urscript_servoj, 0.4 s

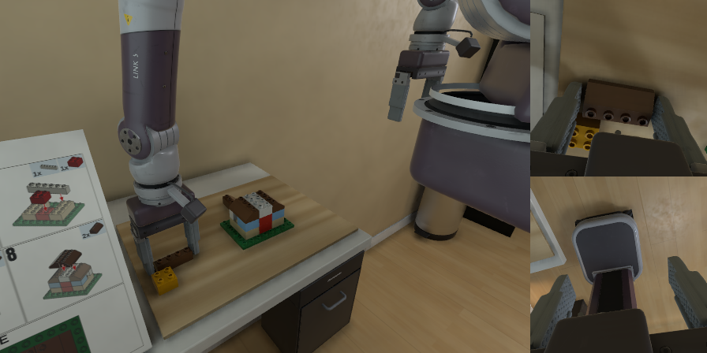R joints -15 14 20 127 0 20 15, 330 -114 229, 0 0 -100, 0 -100 0, 94. L joints 36 54 30 82 0 14 -27, 377 417 26, 0 0 -100, 15 -99 0, 72. Torso joints 805. Base. Camera -39 471 379, 77 -45 -45, -51 -86 1
servoj([-0.2668, 0.2430, 0.3445, 2.2108, -0.0005, 0.3437, 0.2670]) # right
rq_move(0) # right
servoj([0.6234, 0.9407, 0.5240, 1.4321, -0.0023, 0.2457, -0.4704]) # left
rq_move(61) # left
set_torso([0.805])
set_base([0.000, 0.000, 0.0000])

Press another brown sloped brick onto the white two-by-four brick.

servoj([-0.2670, 0.2438, 0.3443, 2.2099, -0.0007, 0.3443, 0.2675]) # right
servoj([0.6233, 0.9410, 0.5224, 1.4312, -0.0015, 0.2501, -0.4712]) # left
rq_move(134) # left
